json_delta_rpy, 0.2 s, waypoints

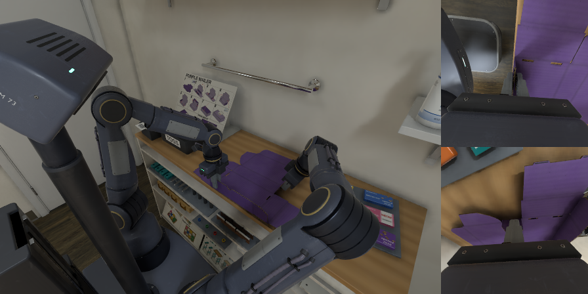R 522 -115 846, 2 37 -93, -100 3 -1, 0. L 378 104 817, 1 -8 -100, 100 1 0, 8. Base. Camera -38 -356 1433, 57 59 -58, 70 -71 -3

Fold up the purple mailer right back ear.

{"right": {"position": {"x": 1.0, "y": 19.7, "z": -4.0}, "rotation": {"roll": 0.1, "pitch": 0.0, "yaw": 0.0}}, "left": {"position": {"x": 0.2, "y": -2.1, "z": -2.0}, "rotation": {"roll": 2.6, "pitch": 0.3, "yaw": 0.0}, "grip": 0.00}, "base": {"forward": 0.0, "left": -0.1, "turn_left": 0.0}}
